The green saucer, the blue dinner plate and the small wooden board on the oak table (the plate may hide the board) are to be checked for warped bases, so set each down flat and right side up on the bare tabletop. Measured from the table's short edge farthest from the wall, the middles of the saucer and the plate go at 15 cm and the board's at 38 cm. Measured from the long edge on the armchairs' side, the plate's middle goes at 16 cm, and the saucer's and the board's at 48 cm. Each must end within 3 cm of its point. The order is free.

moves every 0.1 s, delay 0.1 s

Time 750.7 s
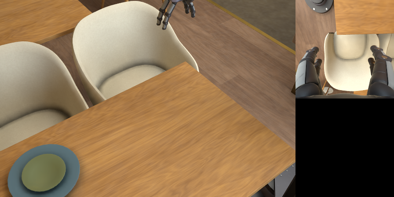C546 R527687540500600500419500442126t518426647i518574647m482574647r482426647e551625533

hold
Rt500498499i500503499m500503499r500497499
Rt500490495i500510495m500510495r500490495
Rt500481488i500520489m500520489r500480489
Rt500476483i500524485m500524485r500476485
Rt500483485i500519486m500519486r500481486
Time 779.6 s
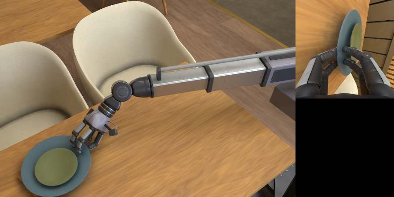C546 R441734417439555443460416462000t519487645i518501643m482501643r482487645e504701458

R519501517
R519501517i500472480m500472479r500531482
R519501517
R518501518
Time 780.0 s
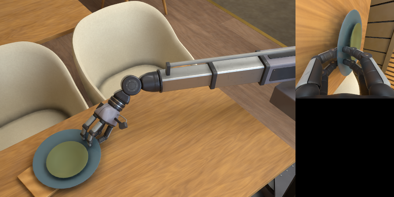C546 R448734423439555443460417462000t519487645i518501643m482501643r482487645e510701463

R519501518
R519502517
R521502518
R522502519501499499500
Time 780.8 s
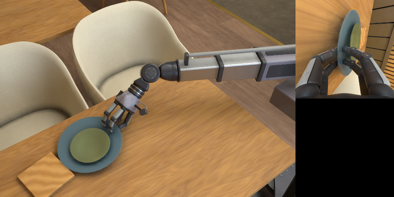C546 R465735439440556442460417462000t519487645i518500643m482500643r482487645e526701477

R529501524
R530501525501497500500
R530501525501497500500
R530501526500497499500
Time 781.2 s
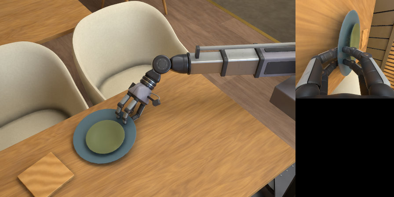C546 R478735450443556440461417459000t519487645i518500643m482500643r482487645e540700490

R530501525500497499500
R530501525501497499500
R530501525501497499500
R530501525501497499500
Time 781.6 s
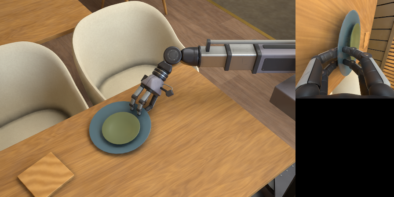C546 R489735460445557438462417458000t519487645i518500643m482500643r482487645e548700497

R530501525501497499500
R530501525501497499500
R530501526501497499500
R530502526500497500500t500519490i500472479m500472479r500531483
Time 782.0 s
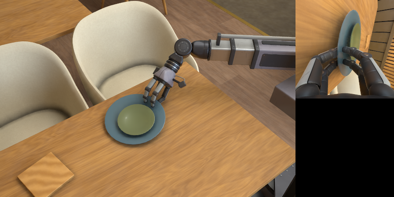C546 R503735471448557436464418456000t519487645i518500643m482500643r482487645e561700509

R531502525500497500500
R530502524501497499500
R530501525501497499500
R530501526501496499500
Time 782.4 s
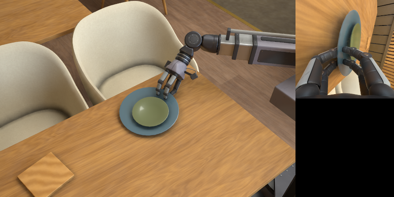C546 R514736481450557434466418455000t519487645i518500643m482500643r482487645e570701516

R529501525
R529501525501497499500
R531501525501497499500
R530502525502497499500
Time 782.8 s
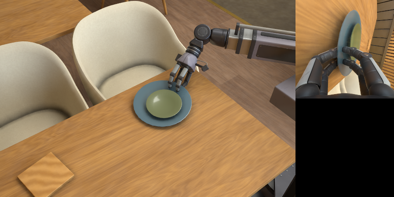C546 R527736491453557432467418453000t519487645i518500643m482500643r482487645e580700526

R528502523502497499500
R526501522501497499500
R522502519500497499500
R518502515
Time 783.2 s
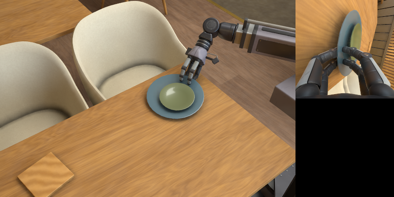C546 R539736501456558431469419451000t519487645i518500643m482500643r482487645e589700534

R513502511501499500500
R509502507501499500500
R505502504
R502502502
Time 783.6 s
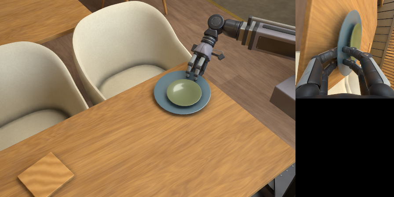C546 R545736507458558431470419450000t519487645i518500643m482500643r482487645e594700539

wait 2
Rt500515493i500477484m500478485r500524488
Rt500505498i500492496m500492496r500509497
Rt500499500i500501500m500501500r500499500
Rt500499500
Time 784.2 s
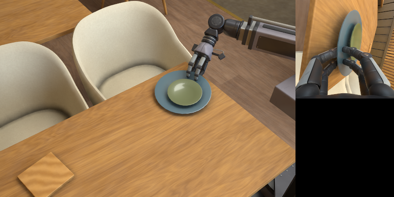C546 R545736507458558431470419450000t519486645i518501643m482500643r482486646e594700539

Rt500499500i500502500m500502500r500499500
Rt500499499i500502500m500503500r500499499
Rt500499499i500502500
Ri500502500
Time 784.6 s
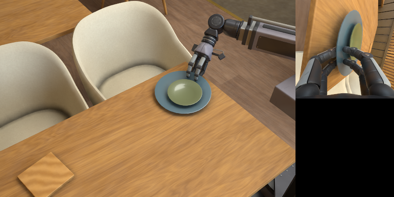C546 R545736507458559431470419450003t519483646i518502643m482502643r482483646e594700539

hold
R501500502t500502499r500502499
R502500503
R503500505r500503499
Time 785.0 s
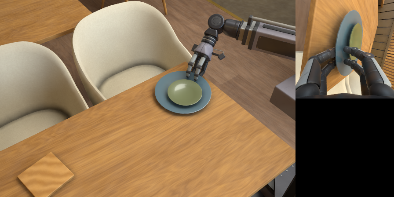C546 R546736507458559431470419450006t519482645i518504643m482504643r482481646e594700539

R505500507t500502499
R506500509t500503499r500503499
R506500510r500503499
R506500511499500501500r500503499
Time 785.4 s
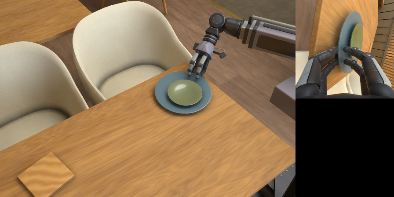C546 R548736510458559431470419450006t519483645i518504643m482504643r482482645e596700542

R507499511
R507498511498500501500
R507496511498500501500t500500501i500501500m500501500r500502500
R505496509498500501500t500499502i500509502m500510502r500499501
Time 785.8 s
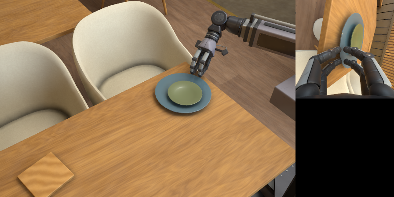C546 R550735515457556429471417452004t519485644i518504643m482504643r482485645e599701546

R504496506i500511503m500512503r500498502
R502498503499500500500t500499501i500510502
Rt500499501i500506502m500506502r500499501
Ri500504501m500503501
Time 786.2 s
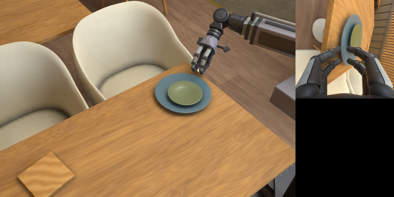C546 R552734517457555428472416453015t519483646i518515646m482515646r482483646e600701548

Rt500499500
Rm500501500
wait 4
R499499500
R499494500e499494500
R500487500e500486500
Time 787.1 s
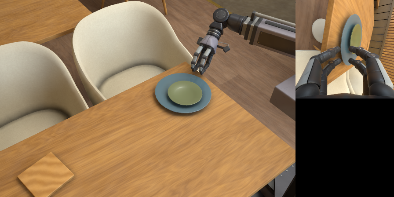C546 R552734517457554428472416454019t519482646i518518647m482518647r482482647e599701548

R501479500e501480500
R500474500e501477501
R500471500e501477502
R500471500e501477502
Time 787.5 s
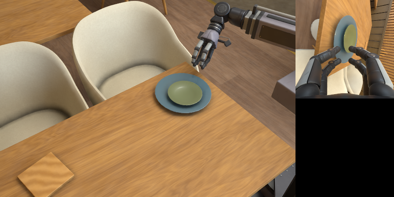C546 R552723517456553428472416454020t519482646i518518647m482518647r482482647e600691548

R500473500e501478501
R500475500e500478500
R500475500e500477500
R500473500e500477500
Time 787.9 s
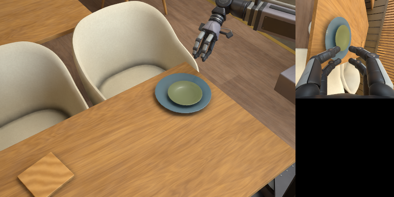C546 R552713517456553427472415455020t519482646i518518647m482518647r482482647e600681548

R500475500e500477500
R500475500e500478500
R500476500e500477500
R500479500e499477499
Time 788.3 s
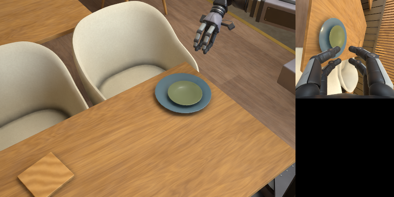C546 R552705517456553427472415455020t519482646i518518647m482518647r482482647e600673548

R500487500e499484499
R500495500501500500500e500493500
hold
hold
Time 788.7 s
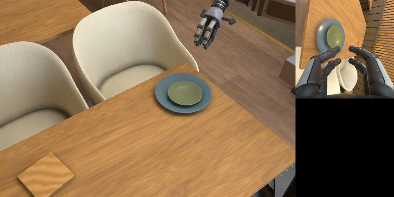C546 R552700517457555428472416453020t519482646i518518647m482518647r482482647e599666548

hold
R499500500t500499500i500501500m500501500r500499500
R498502499501501499500t500494500i500506500m500507500r500493500
R496506497503502498500t500488500i500512500m500512500r500488500
R492510495505504497500t500484500i500516500m500516500r500484500
R487514493507506495500t500483500i500518500m500518500r500482500
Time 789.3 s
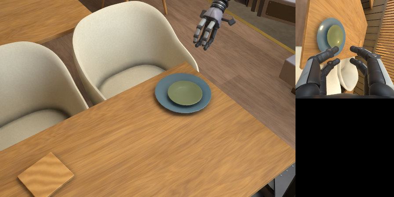C546 R550702517456558431469418451037t519473646i518526647m482526647r482474647e598666545

R484518491509508493500t500483500i500518500m500518500r500482500
R483520489511509492500t500483500i500518500m500518500r500482500
R485520487511509492500t500483500i500518500m500518500r500482500
R488518486510508492500t500483500i500518500m500518500r500482500
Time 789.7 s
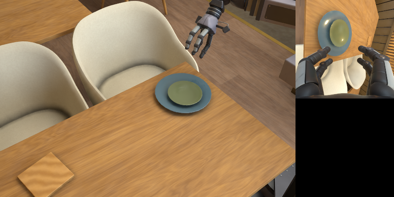C546 R545709513456568442458427446075t519454647i518545647m482545647r482455647e595666538

R491516485509508492500t500484500i500518499m500518499r500482499
R493515484509508492500t500486500i500518499m500518499r500482499
R496514483509508492500t500485497i500518496m500518496r500482496
R498514482509508491500t500483494i500517493m500517493r500483493
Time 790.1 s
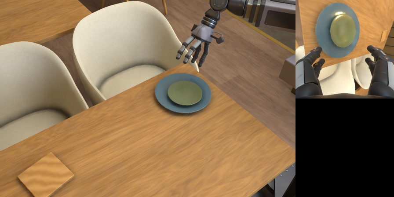C546 R541716508458580458443441443121t519432647i518569647m482569647r482431647e590666526

R500513483508508491500t500483491i500515491m500515491r500485491
R502512482508509490500t500490494
R501511483508509490500t500494495i500506495
R499511483508509489500
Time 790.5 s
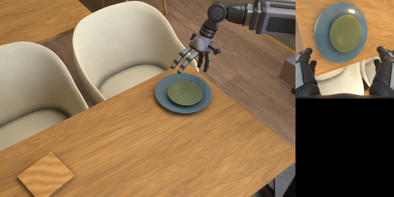C546 R541722501466590473429456444126t519412639i518587639m482587638r482413638e587666513

R495510483508509488500t500499499i500501499m500501499r500499499
R493509482507509487500
R491507482507510487500
R490506482507510486500
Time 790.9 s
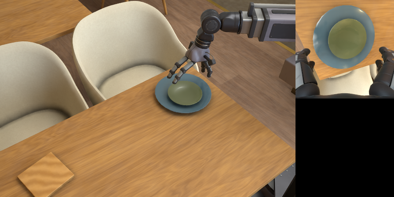C546 R539726493481598489415478452126t519410636i518590636m482590637r482410637e574666497

R491504485506509488500
R492502487504508489500
R495501491503506492500
R497500494502503495500
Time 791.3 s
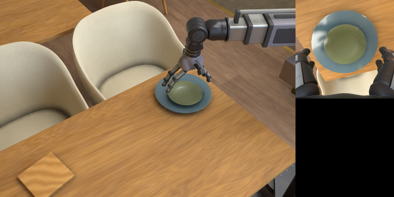C546 R537728487496600498408495461126t519410636i518590636m482590636r482410637e564666490

R499500497
hold
hold
hold
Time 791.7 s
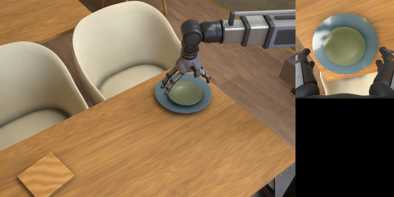C546 R536728486500600500407500464126t519410636i518590636m482590636r482410637e561666487

R500505500e500505501
R500514500e500514501
R500521500e499521500
R500524500e499523500
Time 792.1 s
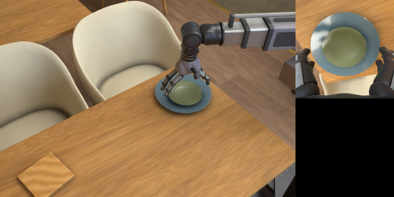C546 R536732486500600500407500464126t519410636i518590636m482590636r482410637e561669488

R500520500e499520500
R500513500e499513500
hold
hold
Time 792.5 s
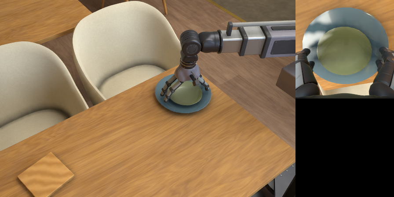C546 R536739486500600500407500464126t519410636i518590636m482590636r482410637e561677488

hold
hold
Rt500504503i500498502m500497502r500503502
Rt500506504i500496503m500495503r500505503
Rt500506504i500495504m500495504r500505504
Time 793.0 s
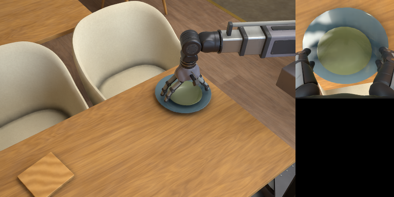C546 R536738486500600500407500464126t519412638i518589637m482588637r482412637e561677488

Rt500505503i500494504m500496503r500504503
Rt500504503i500495504m500496503r500504503
Ri500494503m500495503r500505503
Rt500503502i500494503m500495503r500505503
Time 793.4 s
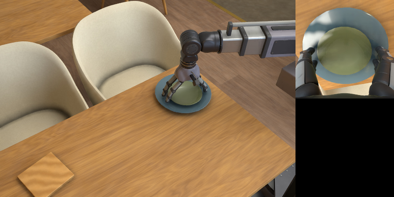C546 R536738486500600500407500464126t519419643i518582642m482582642r482418642e561677488

Rt500504502i500494503m500495503r500505503
Rm500496503r500504503
Rt500503501i500497502m500496502r500504502
Rt500502501i500497502m500495502r500506502
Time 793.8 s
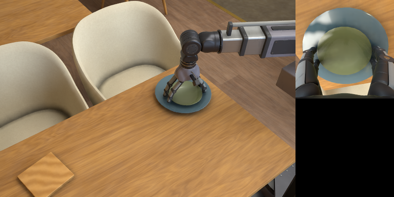C546 R536738486500600500407500464126t519423645i518576645m482577645r482423645e561677488

Rt500502501i500496501m500494501r500506501
Rt500503502i500495501m500497501r500504501
Rt500504501i500495500m500496500r500506500
Rt499500500i500495500m500499501r500501501
Rt500501500i500499500m500497501r500502500
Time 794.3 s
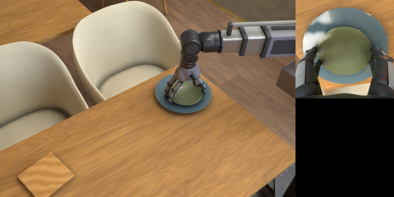C546 R536738486500600500407500464126t519425646i518570646m482573646r482429646e561677488

Rt500507503i500491503m500488504r500510503
Rt500514505i500483505m500480505r500520505
Rt500517505i500476505m500474505r500525505
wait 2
R500498500t499515504r500524504
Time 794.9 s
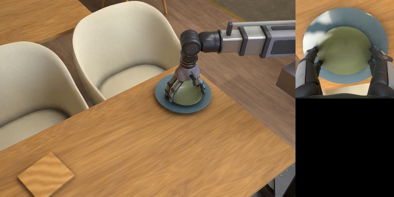C546 R536738486500600500407500464125t519428647i518568647m482570647r482431647e561677488

R500492500e500492500
R500485500e500485500
R500482500e500482500
R500486500e499486500
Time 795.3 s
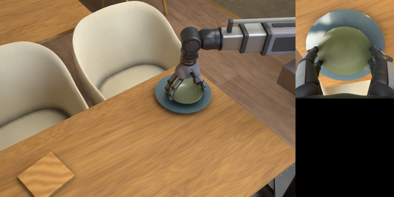C546 R536733486500600500407500464125t519428647i518568647m482570647r482431647e561672488

hold
R500499500
hold
hold
